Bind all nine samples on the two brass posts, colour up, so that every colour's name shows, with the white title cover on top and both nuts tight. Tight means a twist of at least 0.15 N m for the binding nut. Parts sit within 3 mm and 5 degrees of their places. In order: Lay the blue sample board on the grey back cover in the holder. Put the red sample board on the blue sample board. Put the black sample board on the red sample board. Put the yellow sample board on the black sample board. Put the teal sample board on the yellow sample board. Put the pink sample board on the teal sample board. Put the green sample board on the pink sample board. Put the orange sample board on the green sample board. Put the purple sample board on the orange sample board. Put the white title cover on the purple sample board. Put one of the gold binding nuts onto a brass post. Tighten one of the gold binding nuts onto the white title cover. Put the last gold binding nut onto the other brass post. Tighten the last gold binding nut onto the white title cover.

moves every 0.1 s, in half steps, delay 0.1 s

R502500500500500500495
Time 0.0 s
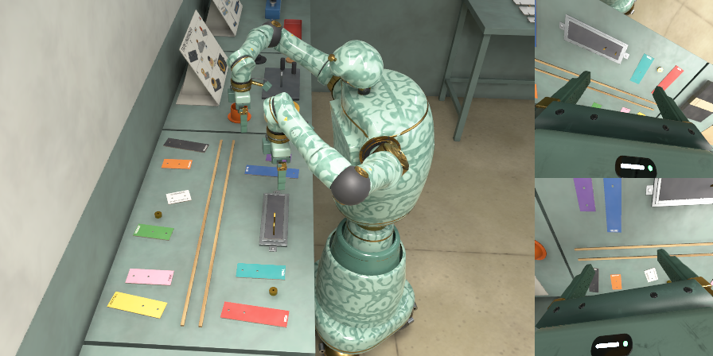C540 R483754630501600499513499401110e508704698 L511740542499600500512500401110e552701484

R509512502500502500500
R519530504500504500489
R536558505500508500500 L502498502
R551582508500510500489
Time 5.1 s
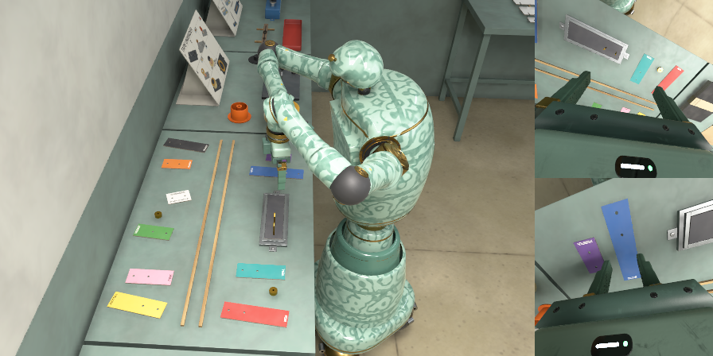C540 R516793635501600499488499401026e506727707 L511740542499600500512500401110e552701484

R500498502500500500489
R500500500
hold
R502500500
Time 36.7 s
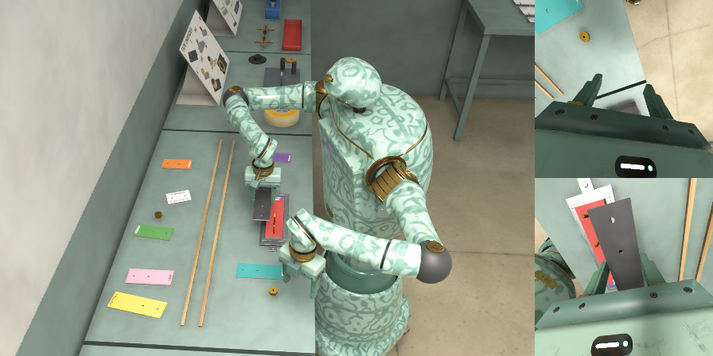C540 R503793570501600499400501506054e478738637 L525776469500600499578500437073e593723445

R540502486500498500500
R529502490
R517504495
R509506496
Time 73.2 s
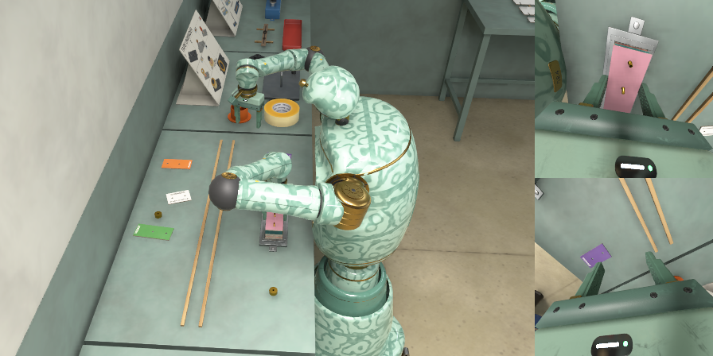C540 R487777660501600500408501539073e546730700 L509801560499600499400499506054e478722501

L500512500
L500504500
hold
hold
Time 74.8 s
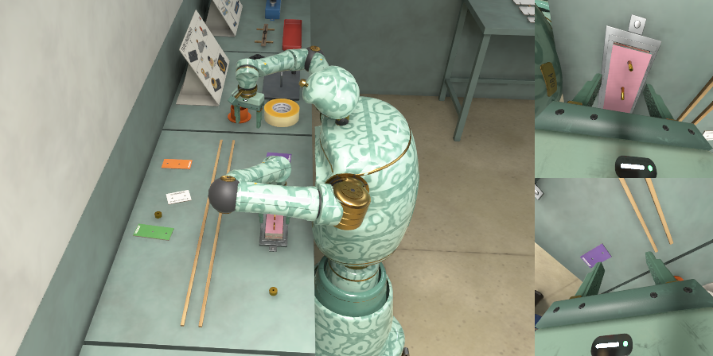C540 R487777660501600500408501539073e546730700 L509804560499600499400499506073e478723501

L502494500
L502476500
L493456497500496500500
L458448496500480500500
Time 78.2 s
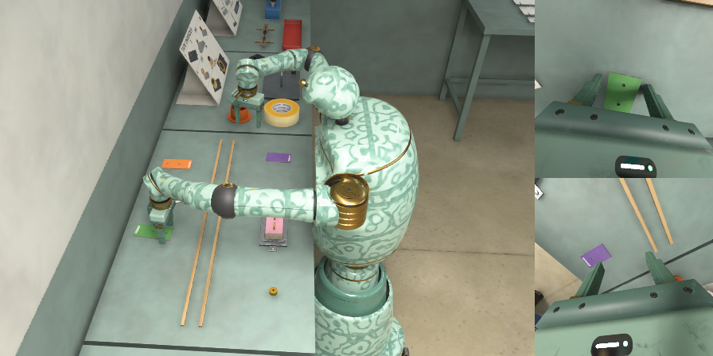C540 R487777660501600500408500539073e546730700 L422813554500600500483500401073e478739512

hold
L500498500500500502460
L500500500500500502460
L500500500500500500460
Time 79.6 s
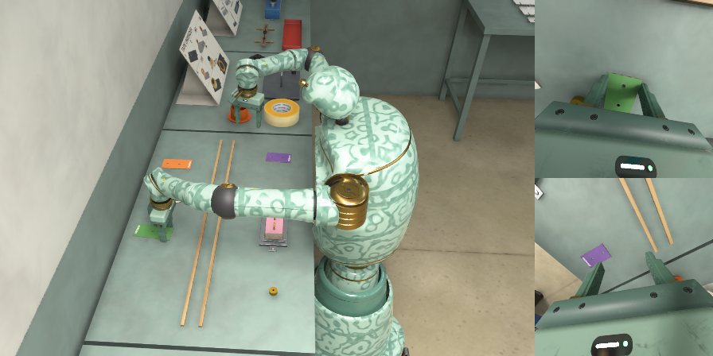C540 R487777660501600500408501539073e546730700 L422813554500600500483500402054e478738512

L540426498500526500500e497432452
L573420498500546500500e501420433
L602428498500560498500e508426427
L618446497499570496500
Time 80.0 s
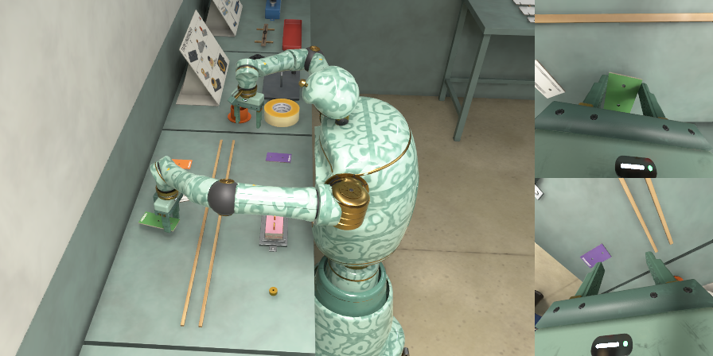C540 R487777660501600500408501539073e546730700 L432798554498600500461499408054e478722498

L628470497497576496500
L632488498498580498500
L634496498500580498500
L632498498499580496500
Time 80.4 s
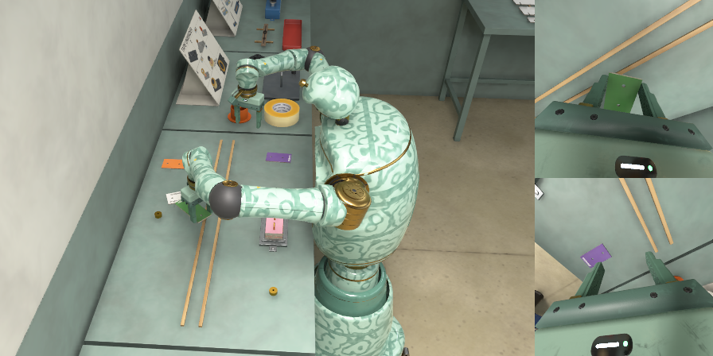C540 R487777660501600500408501539073e546730700 L459792554498600500418498442054e480718487

L630500499499578496500
L620500499500574498500
L595498497500558498500
L567500499500540498500
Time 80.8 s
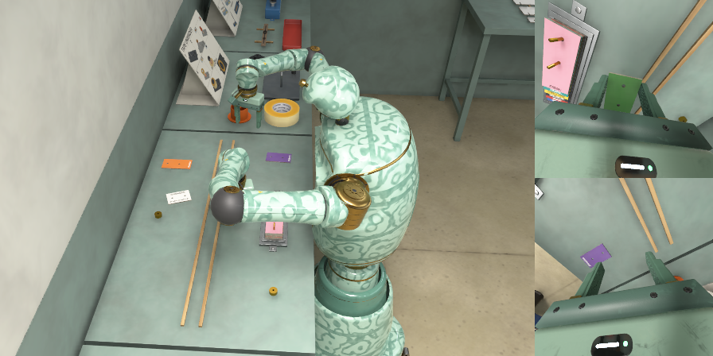C540 R487777660501600500408501539073e546730700 L484792554499600500400499493054e481718485

L535500499500522498500
L512500500
hold
hold
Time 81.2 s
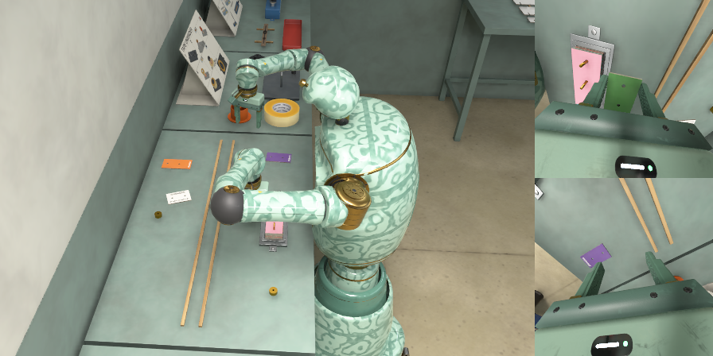C540 R487777660501600500408501539073e546730700 L490792554500600500400500506054e481718485

hold
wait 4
L524500495
L547500489
L566498485
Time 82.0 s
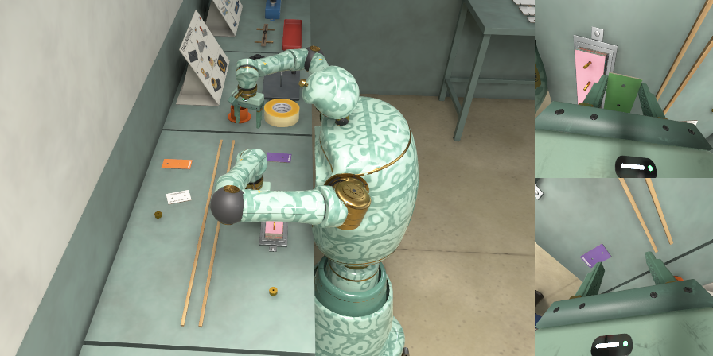C540 R487777660501600500408501539073e546730700 L495793553499600500400499506055e481717486

L574500483
L562502486
L545504491
L527504495
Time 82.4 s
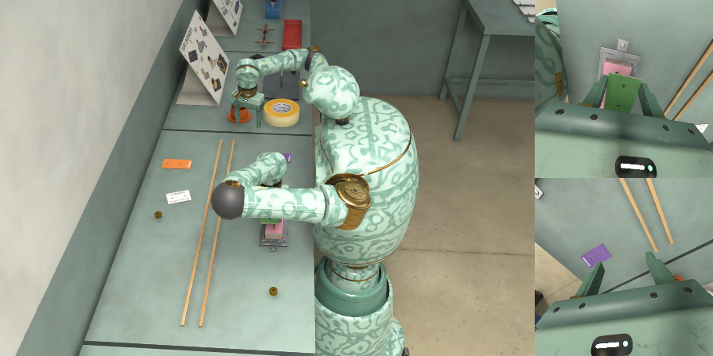C540 R487777660501600500408501539073e546730700 L506793550499600500400499506055e481715487

L514504497
L506506499
L502508500
L502508500
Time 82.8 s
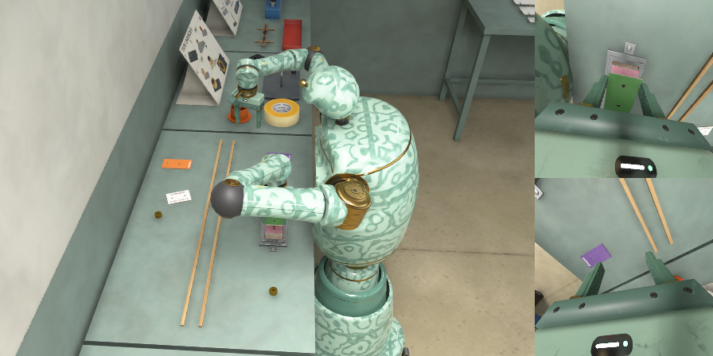C540 R487777660501600500408501539073e546730700 L509795550499600500400499506054e480716489

L502510500
L502518500
L500524500
L500528498
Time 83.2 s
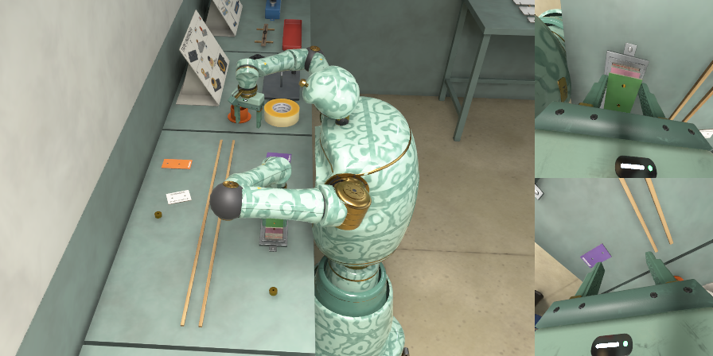C540 R487777660501600500408500539073e546730700 L509798550499600500400499506054e480719489

L502526500
L502518500
L500512500
hold
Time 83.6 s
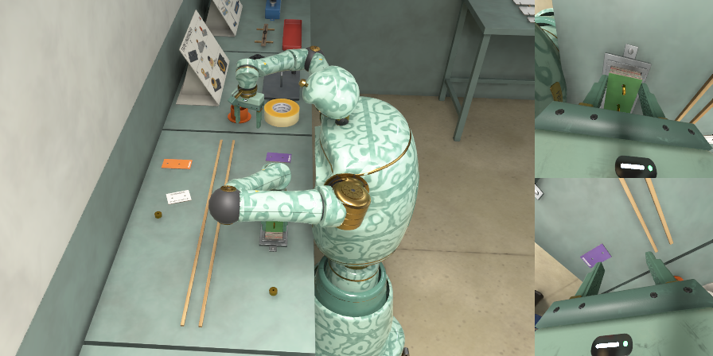C540 R487777660501600500408500539073e546730700 L509803550499600500400499506055e479722490

hold
hold
L500500500
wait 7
R479506496500512500500 L500500500500500500519
R453514491500526500500 L500496500
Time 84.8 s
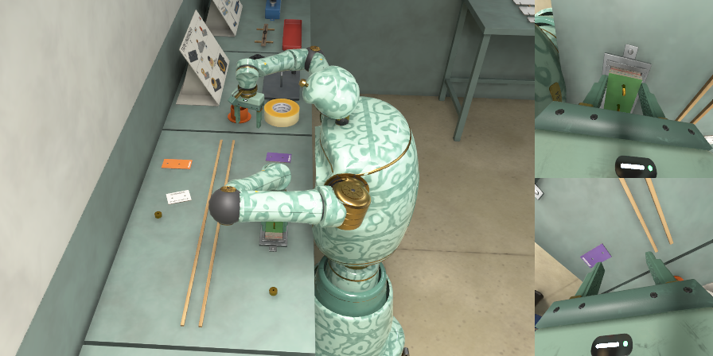C540 R487777660501600500408500540073e545730700 L509803550499600500400499506054e479722490

R424524485500542500500 L500476498
R400530481500554502500 L496454493
R389534477500560502500 L475444466
R385536476500562502500 L451444436
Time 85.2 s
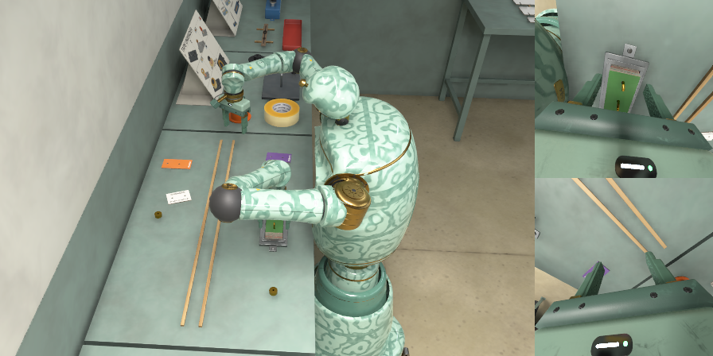C540 R469782657501600500426501567073e527731694 L508796549499600500400499506073e481716484

R381536475503564504500 L435456411
R381536475503564504500 L434468395
R381540477501564504500 L445474385
R384542478501562504500 L454474379
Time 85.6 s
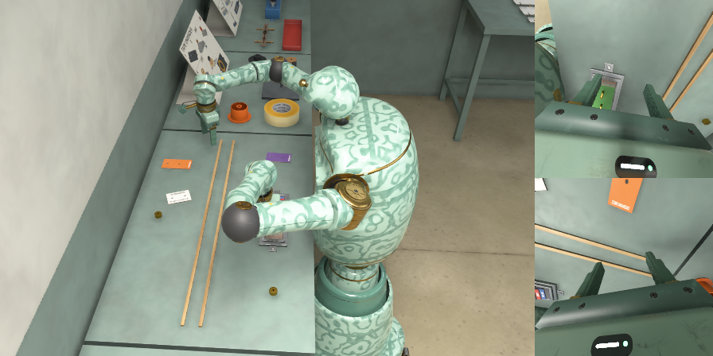C540 R444790652501600500464500593073e507735679 L495788529500600500400500506073e496715456

R392552481501558504500 L461474377
R409560481501550504500 L465474376
R443558489503532504500 L461474377
R471546496503516504500 L454472379
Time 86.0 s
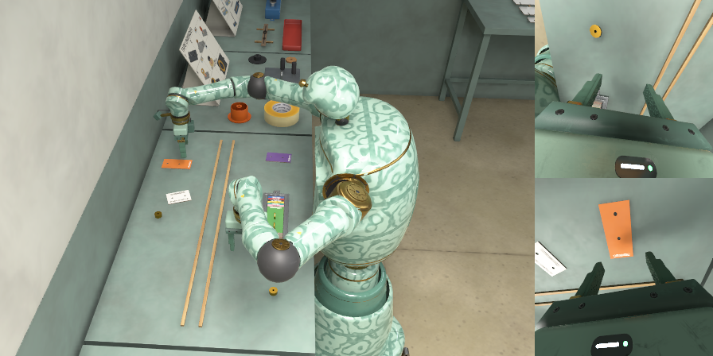C540 R425800648501600500499500600073e495740664 L489783507500600501400500506073e512719439

R490526500 L450472383496500501500
L452476393
L462482414
L474488440
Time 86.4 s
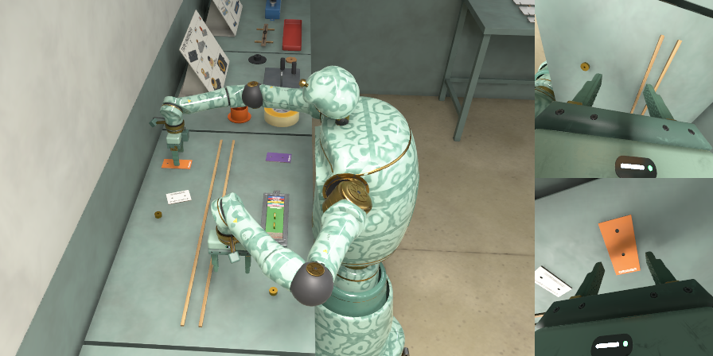C540 R422807647500600501506499600073e493744658 L478777481500600501400500506073e530725430

L488494470
L496498489
hold
hold
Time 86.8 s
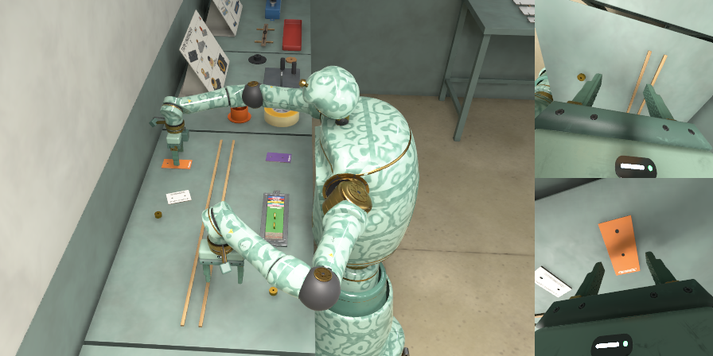C540 R422807647500600501506499600073e493744658 L476776475500600500400500506073e531726429

hold
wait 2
R500498502
hold
hold
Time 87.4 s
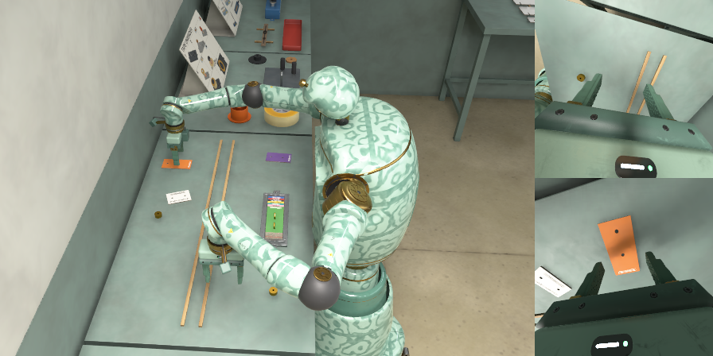C540 R421806647500600501506499600073e493743658 L476776475500600500400500506073e531726429

hold
R500512500
R500526500498500500500
R500534500
R500530500
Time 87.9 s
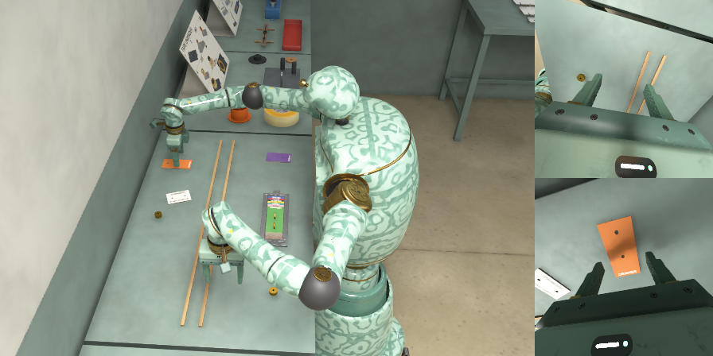C540 R421810647500600500506500600073e493746657 L476776475500600500400500506073e531726429

R502520500
R502510500
R500504500
R500500500
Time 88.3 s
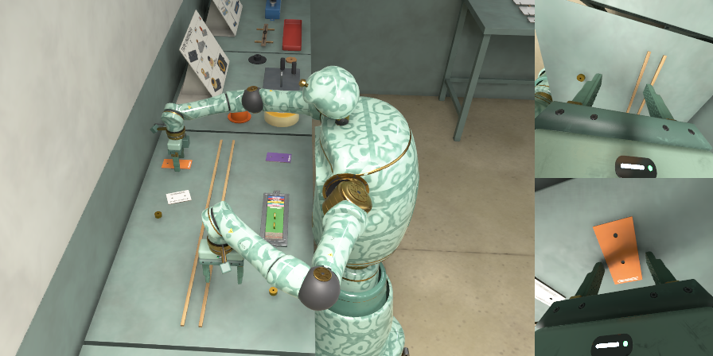C540 R421814647500600500506500600073e493748656 L476776475500600500400500506073e531726429

hold
R502498502500500500460
R502498500500500500460
R500498500500500500460
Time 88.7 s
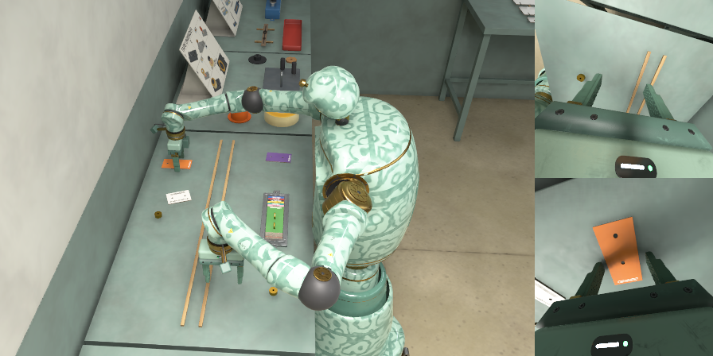C540 R421814647500600500506500600061e493748657 L476776475500600500400500506073e531726429

R500500500500500500490
R500500500500500500490
R502498500500500500490
hold
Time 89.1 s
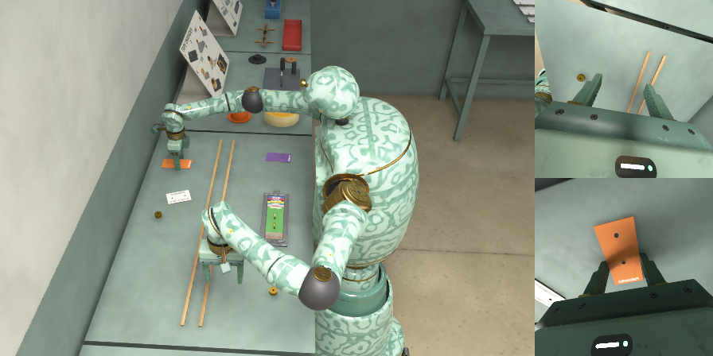C540 R421814647500600500506500600054e493748656 L476776475500600500400500506073e531726429

hold
hold
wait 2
R502478500
R505454495500498500500
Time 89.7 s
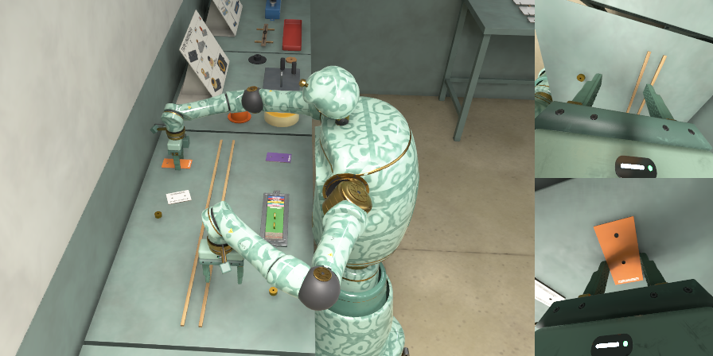C540 R421813647500600500506500600054e493747657 L475776475500600500400500506073e531726429

R522434477500486500500
R544426457500474500500
R563432437500464500500
R575444424500460498500
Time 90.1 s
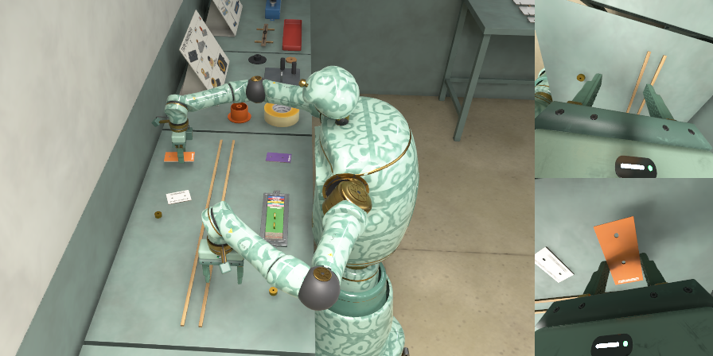C540 R429799639498600500490499599054e497739666 L476776475500600500400500506073e531726429

R579466417499454496500
R583484412499452496500
R586496412499450496500
R584498412498450498500
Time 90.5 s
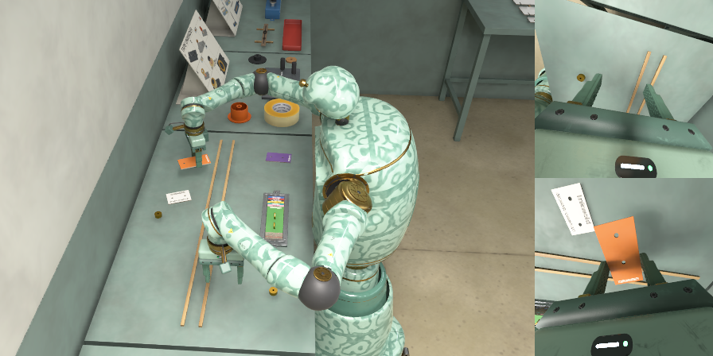C540 R446794621499600500457499590054e499737670 L476776475500600500400500506073e531726429

R584500410498450498500
R586500410500452498500
R586500410500452498500
R584498410500450498500
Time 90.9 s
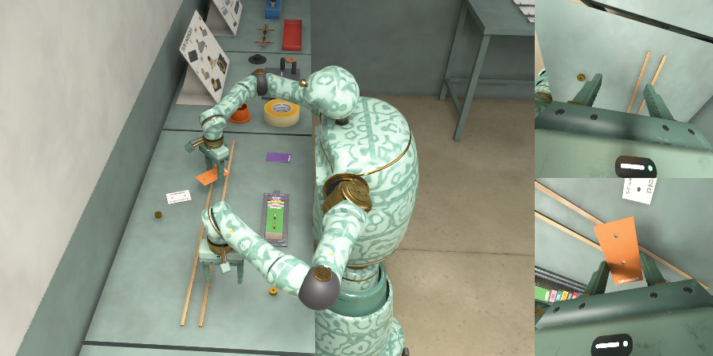C540 R464794603499600500428499570054e497737667 L476776475500600500400500506073e531726429

R584500410500450498500
R584500410498450498500
R584500410498450498500
R584498410500450498500
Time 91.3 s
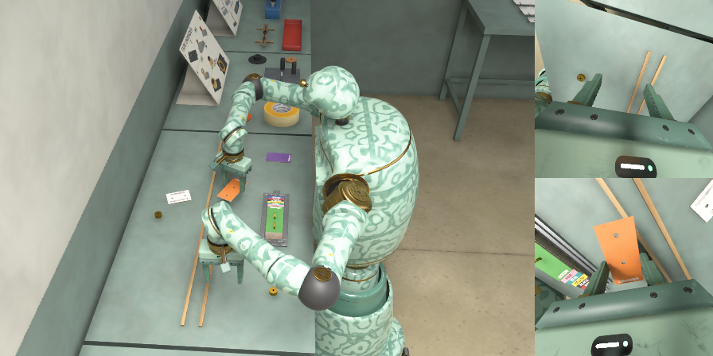C540 R479794587500600499410500544054e493737660 L476776475500600499400500506073e531726429

R581498413500452498500
R576500420498456498500e476508419
R559500439498466498500e483510436
R541500459498478500500
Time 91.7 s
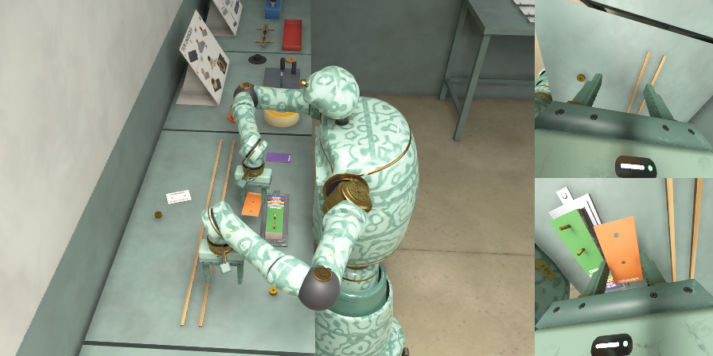C540 R496794568500600499401500510054e486737640 L476776475500600500400500506073e531726429

R520498478500488500500
hold
hold
hold
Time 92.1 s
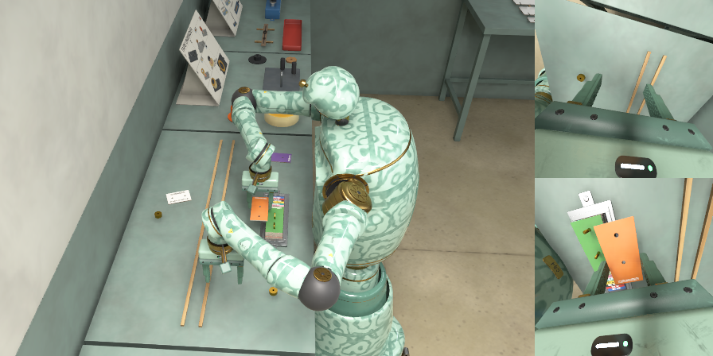C540 R499793566500600500400500505054e485737637 L476776475500600500400500506073e531726429

hold
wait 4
R514500497
R529500492
R542500488
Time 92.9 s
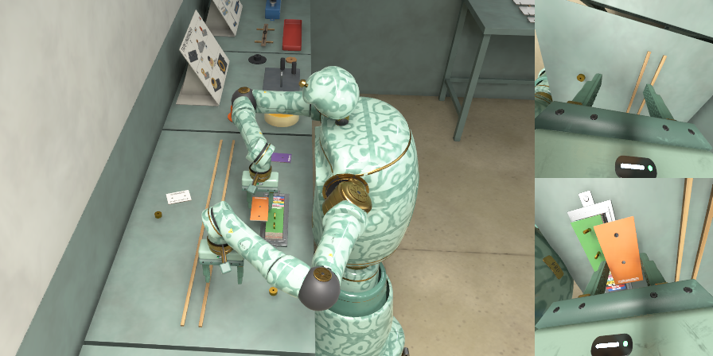C540 R500793565500600499400500505054e485737636 L476776475500600500400500506073e531726429

R548500484
R542500488500500498500
R531502492
R517504495
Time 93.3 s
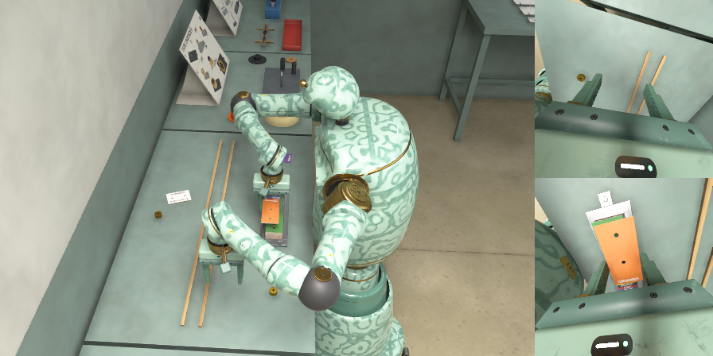C540 R509794562501600499400501505054e484739631 L476776475500600500400500506073e531726429

R509506496
R506506499
R502508500
R500508500
